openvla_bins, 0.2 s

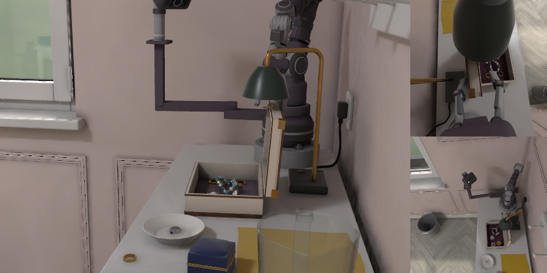R 142 -76 1178, -17 94 -29, -98 -20 -8, 46. Camera 405, 1 -97 -24

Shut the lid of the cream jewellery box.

104 135 130 125 137 121 141
